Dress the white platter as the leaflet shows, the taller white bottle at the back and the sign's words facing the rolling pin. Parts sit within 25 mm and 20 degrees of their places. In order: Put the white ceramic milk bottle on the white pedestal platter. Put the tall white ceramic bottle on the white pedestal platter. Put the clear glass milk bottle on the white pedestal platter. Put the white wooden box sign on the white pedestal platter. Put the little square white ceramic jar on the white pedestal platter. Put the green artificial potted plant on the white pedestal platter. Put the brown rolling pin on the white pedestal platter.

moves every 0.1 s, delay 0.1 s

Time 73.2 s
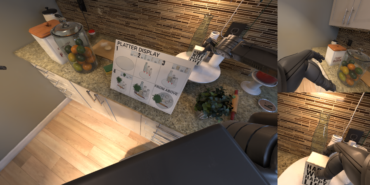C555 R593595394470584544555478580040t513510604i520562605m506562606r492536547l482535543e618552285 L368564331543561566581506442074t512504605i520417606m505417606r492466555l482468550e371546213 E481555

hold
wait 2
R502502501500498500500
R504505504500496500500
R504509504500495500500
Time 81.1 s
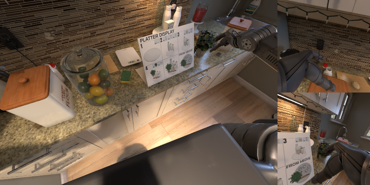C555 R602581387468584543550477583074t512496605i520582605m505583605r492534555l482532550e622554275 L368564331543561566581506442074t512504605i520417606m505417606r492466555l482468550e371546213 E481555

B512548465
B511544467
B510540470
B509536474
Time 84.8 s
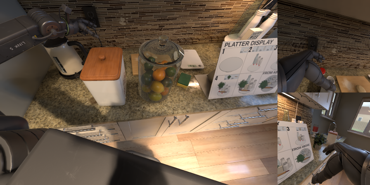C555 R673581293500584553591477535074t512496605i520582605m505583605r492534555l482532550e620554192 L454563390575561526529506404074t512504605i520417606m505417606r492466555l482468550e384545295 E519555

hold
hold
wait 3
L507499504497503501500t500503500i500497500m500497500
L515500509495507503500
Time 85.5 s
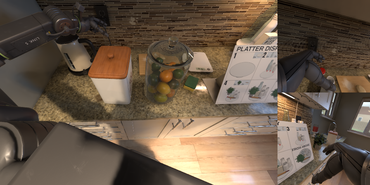C555 R674581288502584553592477533074t512496605i520582605m505583605r492534555l482532550e619554189 L458563392575562523526505404076t512505605i520416606m505417606r492466555l482468550e386545299 E520555

L525504511492511505500
L532509510490514506500
L537515508488516506500
L538520508489517504500
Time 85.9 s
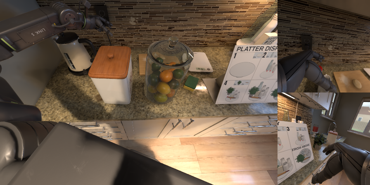C555 R674581288502585553592477533074t512496605i520582605m505583605r492534555l482532550e619554189 L466565395574567508514497401080t512507604i520414605m505415606r492466555l482468550e393541308 E520555

L529529510493514501500
L515537513497511497500
L493539514502505493500
L475534513506500490500
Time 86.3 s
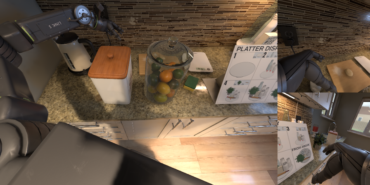C555 R674581288501585553592478533074t512496605i520582605m505583605r492534555l482532550e619554188 L475577399574567490497490401080t512507604i520414605m505415606r492466555l482468550e400544316 E520555

L463528511509496489500
L461523509509495490500
L465520507
L471517507504497496500
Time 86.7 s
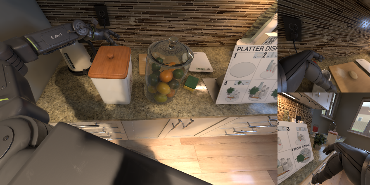C555 R674580288502584554592477533074t512496605i520582605m505583605r492534555l482532550e619554188 L465585402581559498499498400080t512507604i520414605m505415606r492466555l482468550e397552312 E520555

L483517505
L493516504
L499511501500500500500
L501505500
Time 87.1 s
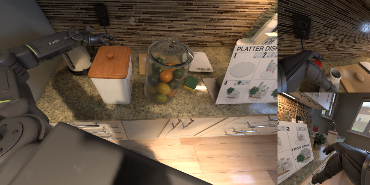C555 R674581288501585553592477533074t512496605i520582605m505583605r492534555l482532550e619554188 L460590404582557501501500400080t512507604i520414605m505415606r492466555l482468550e397555312 E520555

hold
L500500499
hold
hold
L507505499t500494500i500503500m500504500
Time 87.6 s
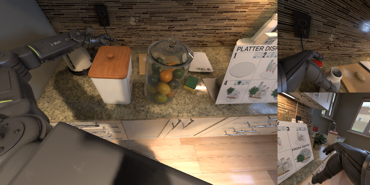C555 R674581288502584553592477533074t512496605i520582605m505583605r492534555l482532550e619554188 L460591404582557501501500400080t512507604i520414605m505415606r492466555l482468550e397556312 E520555

L516510500
L522514500t500495500i500503500m500504500
L523515500t500495500i500504500m500504500
L521514499t500495500m500504500
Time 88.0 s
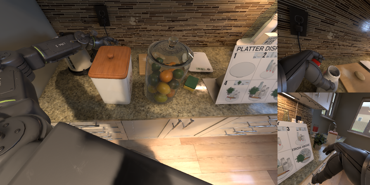C555 R674581288502585553592477533074t512496605i520582605m505583605r492534555l482532550e619554188 L467596405582557501501500400066t513499605i520420606m505420606r492466555l482468550e399557314 E520555

L518512499t500495500i500503500m500504500
L514510499t500495500i500503500m500504500
L510508499t500495500i500503500m500505500
L507505499t500495500i500503500m500505500
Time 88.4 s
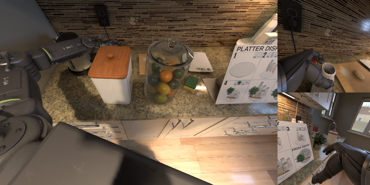C555 R674581288502584553592477533074t512496605i520582605m505583605r492534555l482532550e619554188 L472600405582557501501500400056t513493604i520424606m505426606r492466555l482468550e402559316 E520555

Lt500496500i500503500m500505500
Lt500496500i500503500m500505500
Lt500496500i500503500m500505500
Lt500496500i500503500m500505500
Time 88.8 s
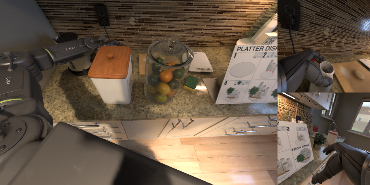C555 R674581288501584553592477533074t512496605i520582605m505583605r492534555l482532550e619554188 L472600405582557501501500400048t513489605i520427606m505431606r492466555l482468550e402559317 E520555

Lt500501500i500503500m500506500
Li500504500m500503500
Li500509500m500500499
Li500511500
Lt500499500i500505500m500502500
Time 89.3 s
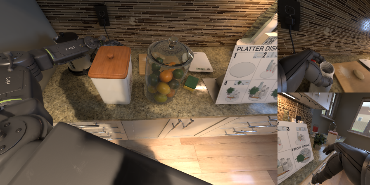C555 R674581288501585553592477533074t512496605i520582605m505583605r492534555l482532550e619554188 L472600405582557501501500400044t513490605i520435606m505433605r492466555l482468550e402559316 E520555

Lt501489499i500501499m500507499r500500499
Lt501481497i499504498m500511498r500500497l501499498
Lt501478496i499507498m500512497
L499498499i499508498
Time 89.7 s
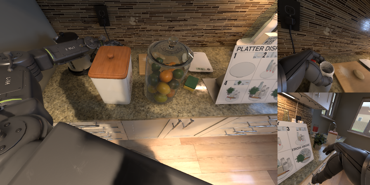C555 R674581288501584553592477533074t512496605i520582605m505583605r492534555l482532550e619554188 L472600405582557501501500400039t513487604i519437605m505435605r492466554l482467549e402559316 E520555

L499496499t501479495i500510498m499514496r500500498l500500498
L499492499t502479496r500500498
L499487499r500500498l500500498
L499482499r500500498l501499498
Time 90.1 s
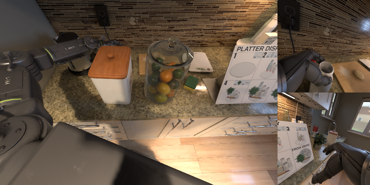C555 R674581288502585553592477533074t512496605i520582605m505583605r492534555l482532550e619554188 L472599405582557501501500400038t512487604i520438605m505435605r492466551l482467546e402558316 E520555

L499478499
L499478499r500500498l500499498
L500480498
L500486498
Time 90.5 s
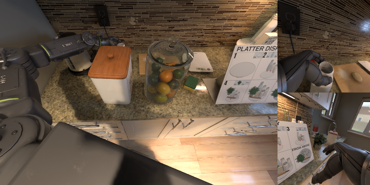C555 R674581288502584553592477533074t512496605i520582605m505583605r492534555l482532550e619554188 L472592405582557501501500400038t513487604i520438605m505436605r492466549l482465544e401555316 E520555

Lr500499499l500499499
L499496499
hold
hold
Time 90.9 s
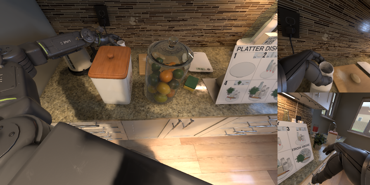C555 R674581288502584553592477533074t512496605i520582605m505583605r492534555l482532550e619554188 L472590405582557501501500400038t513487604i520438605m505436605r492465548l482465543e401554316 E520555

L501486496r499499499
L504473491
L507458485
L507449479500499500500
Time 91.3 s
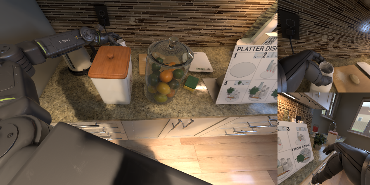C555 R674581288502585553592477533074t512496605i520582605m505583605r492534555l482532550e619554188 L473585403582557501501500400038t513487604i520438605m505436605r491465547l482465543e399550314 E520555

L500443474500495501500
L490441472500491501500
L482445473500486501500
L480451476499481501500
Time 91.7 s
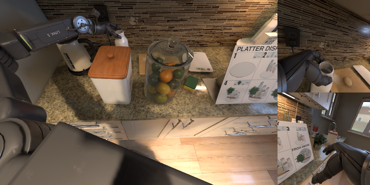C555 R674581288501584553592477533074t512496605i520582605m505583605r492534555l482532550e619554188 L472567396581558506507500400038t513487604i520438605m505436605r491465547l482464543e393543308 E520555

L492460482500477501500
L507467489500475502500i499508499m500513496r500499500
L522474495501475501500
L531480499501476501500
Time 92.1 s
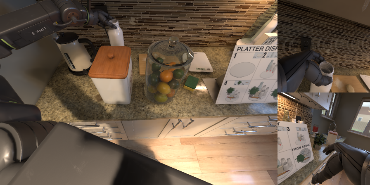C555 R674580288502584554592477533074t512496605i520582605m505583605r492534555l482532550e619554189 L471555391576560526532500405038t513487604i520438605m505436605r491464547l482464543e392540306 E520555

L533486500501478500500e530479527
L531489501501481500500
L527492500501485500500
L521494500501490500500
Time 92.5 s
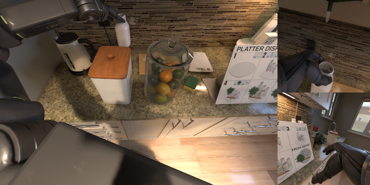C555 R674581288501585553592477533074t512496605i520582605m505583605r492534555l482532550e619554188 L482550392566560545556501417038t513487604i519437605m506436605r491464547l482464543e401534314 E520555

L513496500500494500500
L506498499
hold
hold
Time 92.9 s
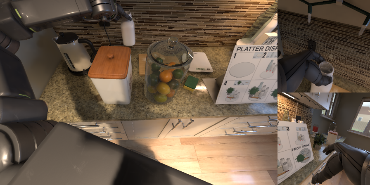C555 R674581288501585553592477533074t512496605i520582605m505583605r492534555l482532550e619554188 L485549392564560548560501420038t513487604i519437605m506436605r491464547l482464543e405532317 E520555

hold
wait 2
L498499500
hold
hold
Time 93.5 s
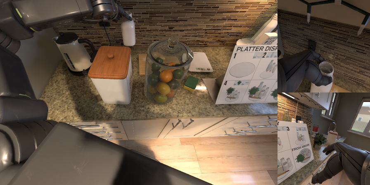C555 R674581288501584553592477533074t512496605i520582605m505583605r492534555l482532550e619554188 L485549392564560548560501420038t513487604i519437605m506436605r491464547l482464543e405532317 E520555

hold
hold
B502495498
B504487495
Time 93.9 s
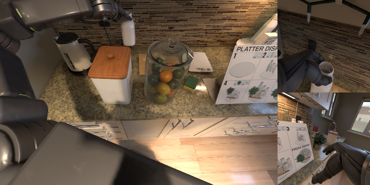C555 R674580288502584553592477533074t512496605i520582605m505583605r492534555l482532550e620554189 L485550393564560548560500420038t513487604i519437605m506436605r491464547l482464543e405532317 E520555

B507477492
B509467489
B512459486
B514452483
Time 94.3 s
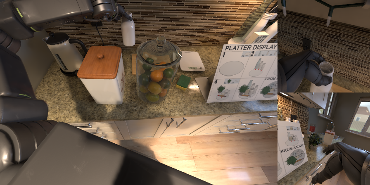C555 R674581288502585553592477533074t512496605i520582605m505583605r492534555l482532550e617554189 L486550393564560548560501420038t513487604i519437605m506436605r491464547l482464543e403532317 E520555

B516446481
L499499498 B517442480
B517439479
B517438479
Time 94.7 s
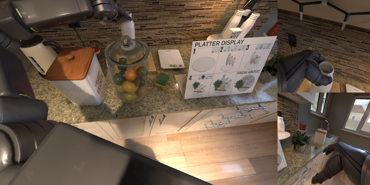C555 R674581288502585553592477533074t512496605i520582605m505583605r492534555l482532550e619554188 L485550392564560548560500420038t513487604i519437605m506436605r491464547l482464543e405532317 E520555

B518438479
B517440479
B516443480
B515449482
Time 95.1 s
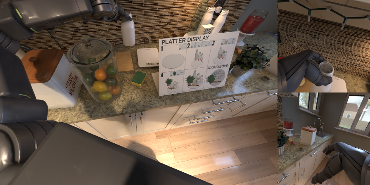C555 R674581288501584553592478533074t512496605i520582605m505583605r492534555l482532550e615554189 L485550392563560548560501420038t513487604i519437605m506436605r491464547l482464543e401532316 E520555

Lt501479496m499513496 B513455484
B511462487
B509471490
B506480493
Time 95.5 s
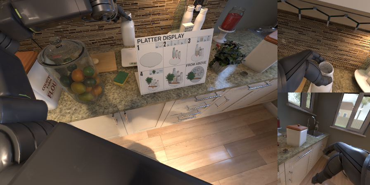C555 R673581288501584554592478533074t512496605i520582605m505583605r492534555l482532550e617554188 L485549392563560548560501420038t512487604i519437605m505436605r491464547l482464543e403532317 E520555

B503490496
B503495498
B508493497
B516486493
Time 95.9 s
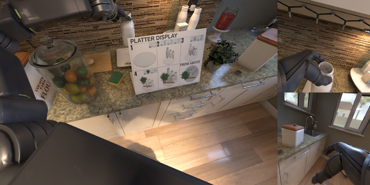C555 R674580288502584554592477533074t512496605i520582605m505583605r492534555l482532550e620554189 L485549393564560548560500420038t512487604i519437605m505436605r491464547l482464543e406532317 E520555

B524479489
B531472486
B537466484
B542461481
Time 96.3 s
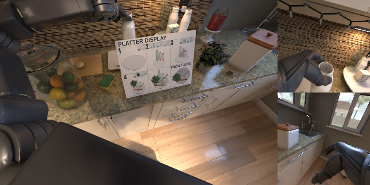C555 R674581288502585553592477533074t512496605i520582605m505583605r492534555l482532550e619554189 L486550393564560548560501420037t512487604i519437605m505436605r491464547l482464543e406532317 E520555

B546457479
B548455478
B549455478
B549455478
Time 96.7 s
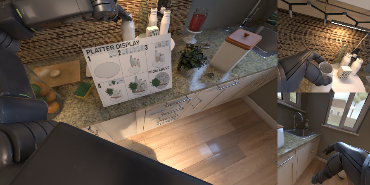C555 R674581288501585553592478533074t512496605i520582605m505583605r492534555l482532550e616554188 L485550392564560548560501420037t512487604i519437605m505436605r491464547l482464543e401532314 E520555

B548456479
B545459480
B540463482
B535468484
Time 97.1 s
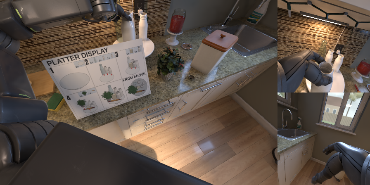C555 R674581288501585553592478533074t512496605i520582605m505583605r492534555l482532550e618554187 L485550392563560548560501420037t512487604i519438605m505436605r491464547l482464543e404532316 E520555

B529474487
B521480490
B513488494
B506495498
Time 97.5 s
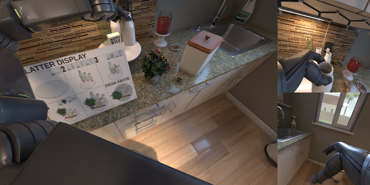C555 R673581288501585553592478533074t512496605i520582605m505583605r492534555l482532550e617554187 L484550392563560548560501420037t512487604i519438605m505436605r491464547l482464543e403532316 E520555

hold
hold
hold
hold
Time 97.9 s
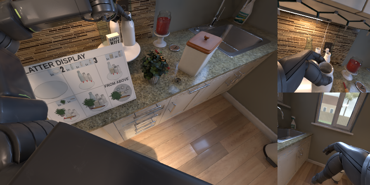C555 R674580288502584554592477533074t512496605i520582605m505583605r492534555l482532550e620554188 L485549392564560548560501420037t512487604i519438605m505436605r491464547l482464543e406532317 E520555

hold
hold
hold
hold
